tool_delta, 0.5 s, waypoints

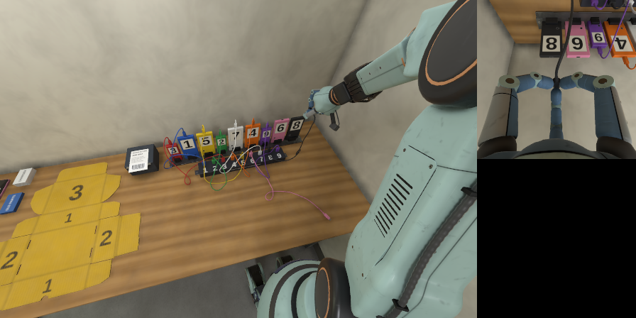R 280 466 565, -15 81 57, -93 -30 19, 11, tips 0 -14 132, 12 7 132, -12 6 132. Base. Camera 1509, 0 82 58, 100 0 0

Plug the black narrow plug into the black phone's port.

R501500499500500500489t500504498i497496497m500500500 B504486500
